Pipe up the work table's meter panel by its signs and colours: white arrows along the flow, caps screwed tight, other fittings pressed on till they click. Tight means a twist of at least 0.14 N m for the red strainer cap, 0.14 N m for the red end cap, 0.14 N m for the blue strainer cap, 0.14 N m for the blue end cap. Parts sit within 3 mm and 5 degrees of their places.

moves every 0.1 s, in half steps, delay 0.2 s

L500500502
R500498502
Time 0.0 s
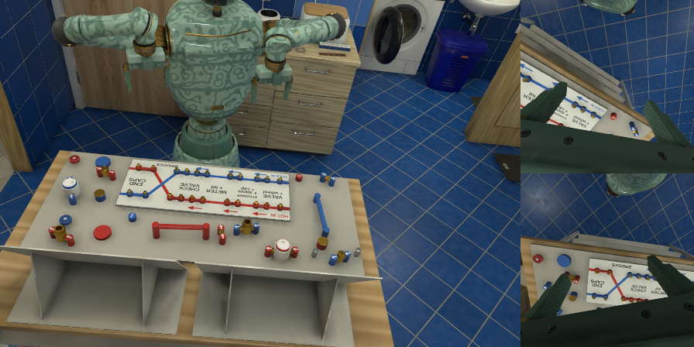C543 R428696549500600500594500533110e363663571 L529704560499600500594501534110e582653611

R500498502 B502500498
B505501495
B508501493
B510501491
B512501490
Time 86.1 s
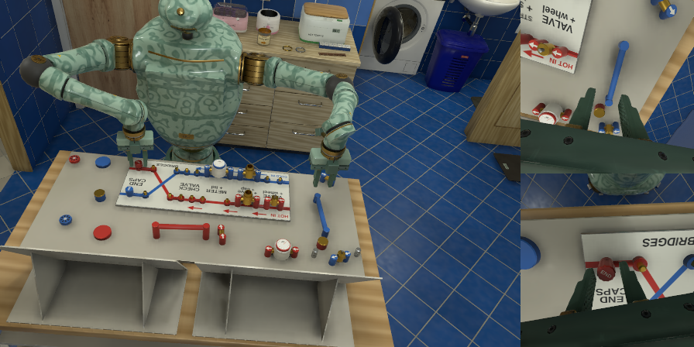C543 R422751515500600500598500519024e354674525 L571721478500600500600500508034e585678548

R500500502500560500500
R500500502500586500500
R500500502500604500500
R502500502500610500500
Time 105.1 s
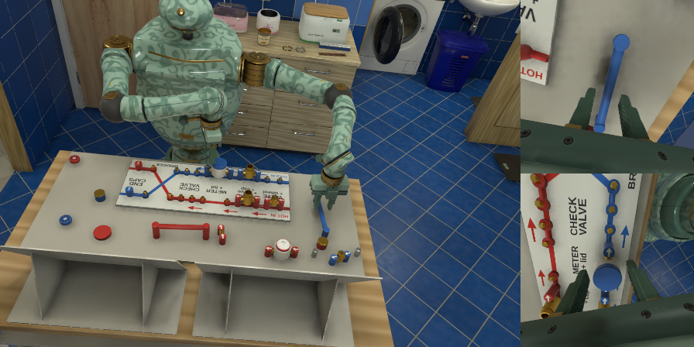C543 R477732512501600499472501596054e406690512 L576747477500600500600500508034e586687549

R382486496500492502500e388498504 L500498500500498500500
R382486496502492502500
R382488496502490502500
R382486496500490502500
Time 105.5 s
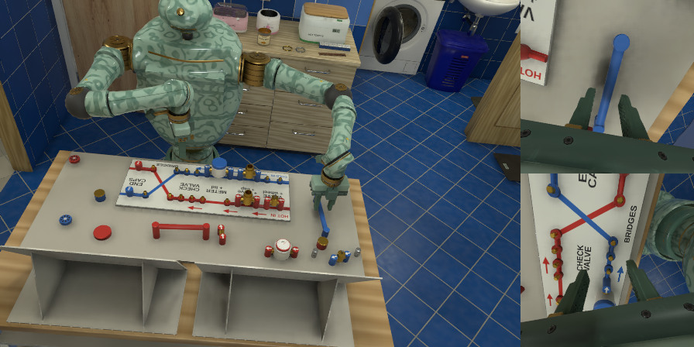C543 R452729511501600500466501594054e381689513 L576747477500600500600500509034e586687549

R382486498500492502500
R382486496500492502500
R382488496500492502500
R382488496502492502500
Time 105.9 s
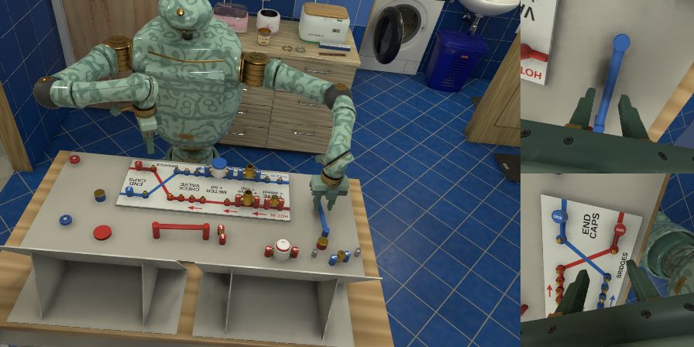C543 R427726510501600499460501592054e357687522 L576747477500600500600500509034e586687549

R382486496502490502500
R382486496500490502500
R384486496500492502500
R384486496500492502500
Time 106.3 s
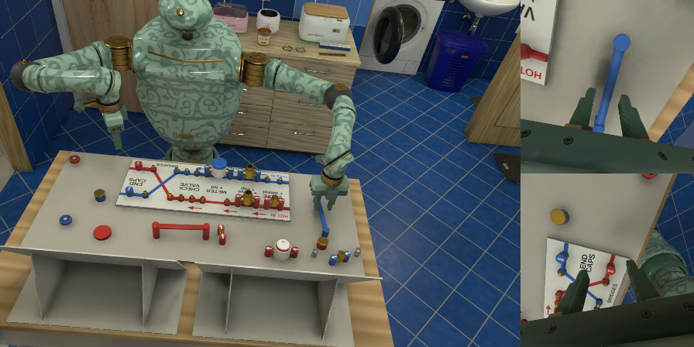C543 R402723510501600500454500589054e337684538 L576747477500600500600500509034e586687549

R384488496500492502500
R388490496500492500500
R396496498500492500500
R424506499500494502500
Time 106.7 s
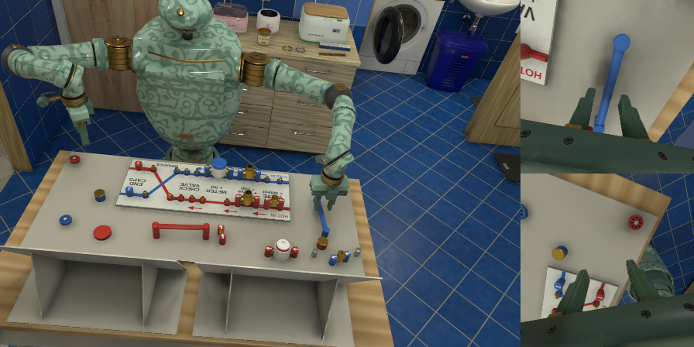C543 R377720509501600500448500586054e325682557 L576747477500600500600500509034e586687549

R454512500
R478508499500498502500
hold
hold
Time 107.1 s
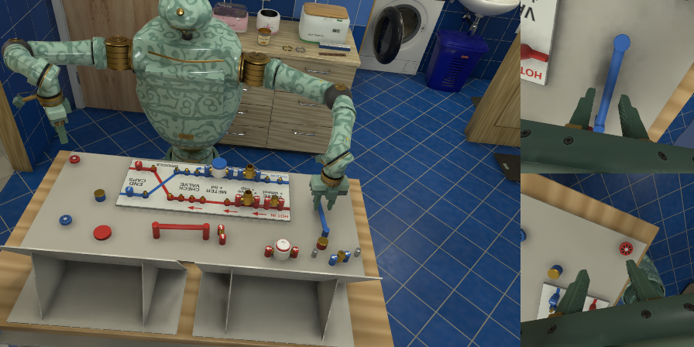C543 R366722509501600500446500584054e322683564 L576747477500600500600500509034e586687549

R500500500
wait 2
L500514500
L502530500
L504536500
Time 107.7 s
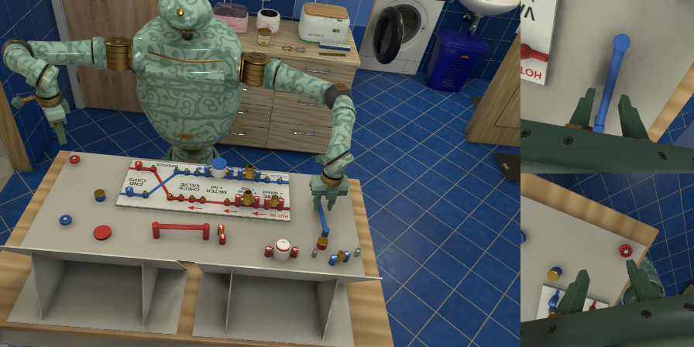C543 R365722508500600500446500584054e322683564 L576747477500600500600500509034e586688549

L502534500
L500522500
L500510502
hold
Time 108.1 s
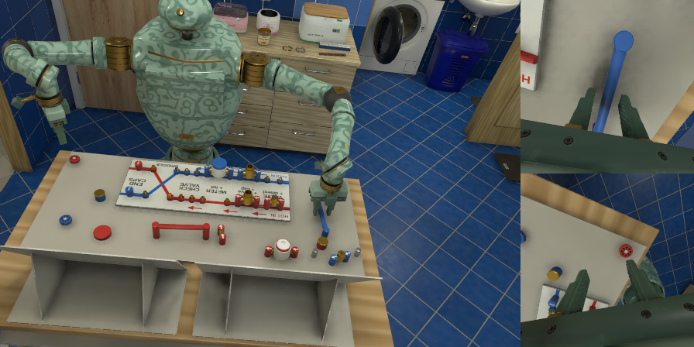C543 R365722508500600500446500584054e322683564 L577755477500600501600500509034e585690548

hold
L500498500500500500466
hold
hold
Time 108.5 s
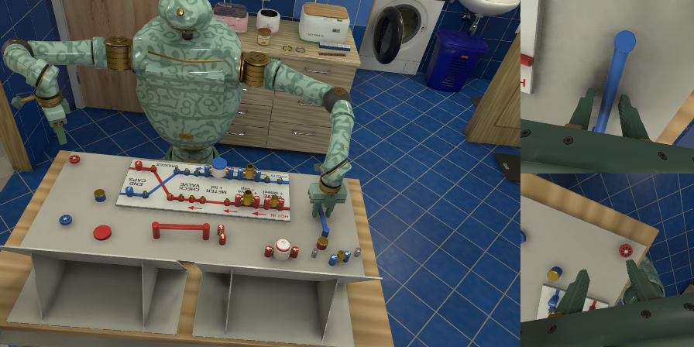C543 R365722508500600500446500584054e322683564 L577756477500600500600500509034e586690548

hold
hold
hold
L498480502
L492458502
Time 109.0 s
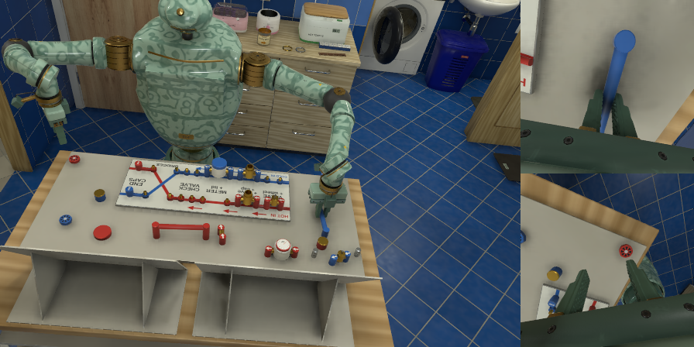C543 R365722508500600500446500584054e322683564 L577756477500600500600500509015e585690548

L472434505498504500500
L448422510500508500500e500468502
L420436515500512500500
L397458518500516500500
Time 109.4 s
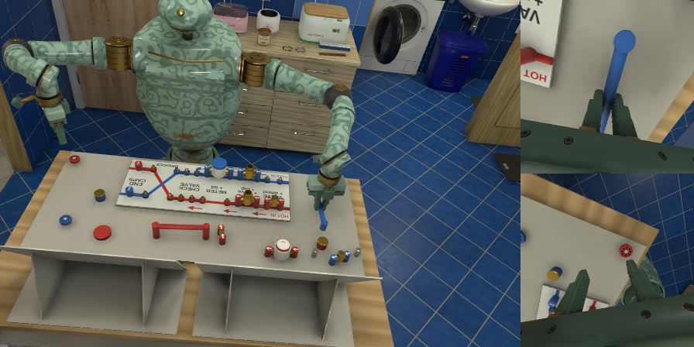C543 R366722508500600500446500584054e322683564 L571743478500600500600500506015e586686549

L383478520502518500500
L379488520502518502500
L377492521500518502500
L377492521500518502500
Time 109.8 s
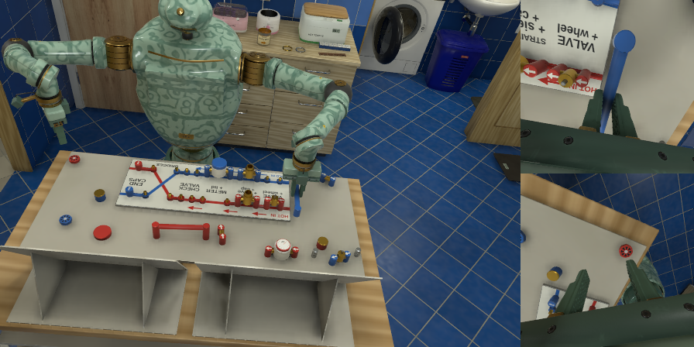C543 R365722508500600500446500584054e322683564 L547737482501600500600499494015e583682545

L377492521500518502500
L379492520500518502500
L379492522500518500500
L379492522500518500500e438474442
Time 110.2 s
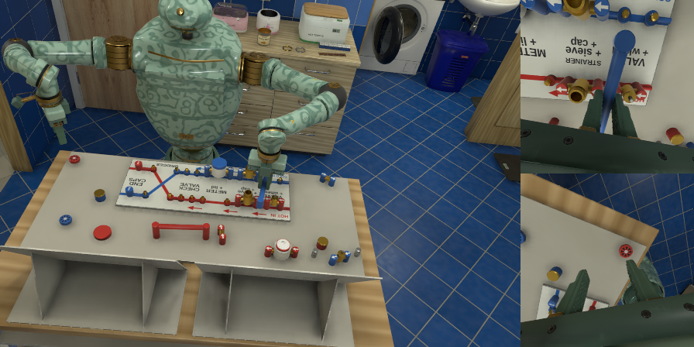C543 R365722508500600500446500584054e322683564 L521736486500600500598499480015e575680535

L379492520500518502500
L379490520500518502500
L379490522500518502500
L379492522500518502500
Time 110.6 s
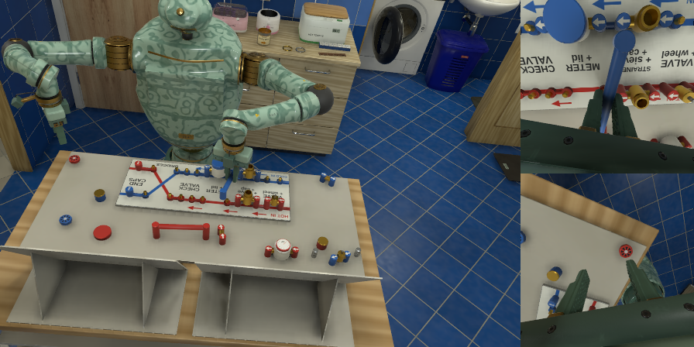C543 R365722508500600500446500584054e322683564 L495734491501600500595499467015e560674522

L379492520500520502500
L379492520500518502500
L379494520500518502500
L381502520500518502500
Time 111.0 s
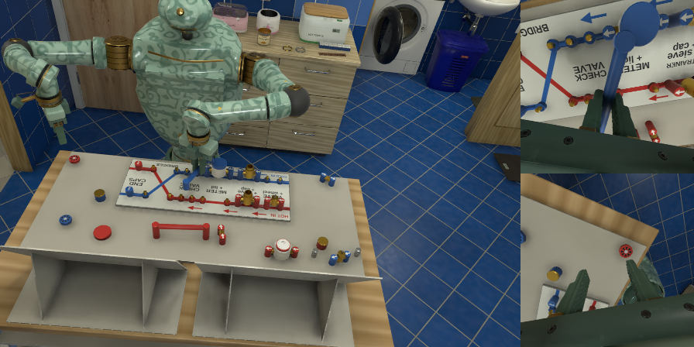C543 R365722508500600500446500584054e322683564 L469733496501600500589499455015e539671512

L395526518498516502500
L414548515498512502500e421540487
L448552508500508502500e450548490
L478544503
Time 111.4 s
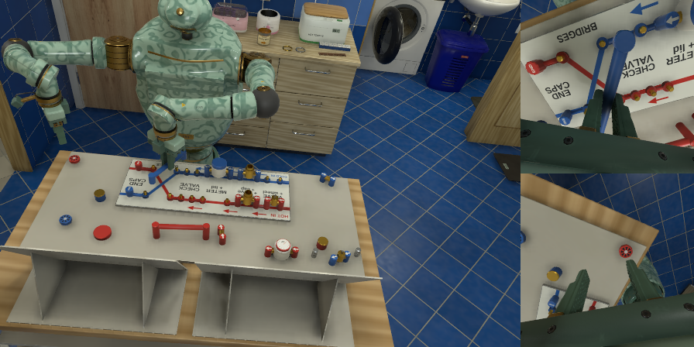C543 R365722508500600500446500584054e322683564 L446738500501600500583499445015e518675508

L496526500
hold
hold
hold
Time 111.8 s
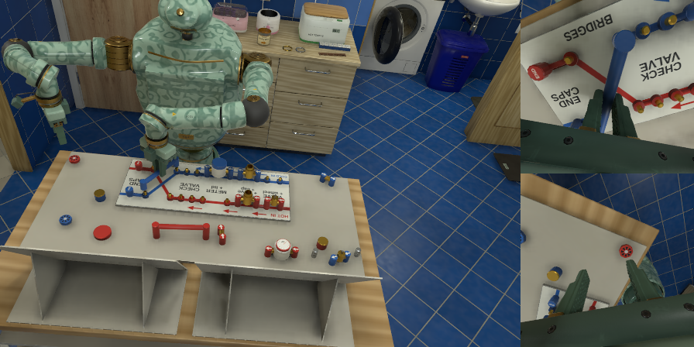C543 R365722508500600500446500584054e322683564 L443744500500600500582500443015e515680508

hold
hold
L502500500
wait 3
L502504502
L502510502
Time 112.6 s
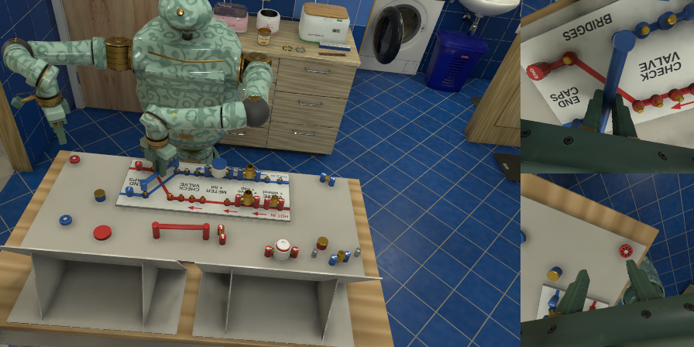C543 R365722508500600500446500584054e322683564 L443744500500600500582500443015e515680508

L502512502
L502512502
L500516502
L500518502
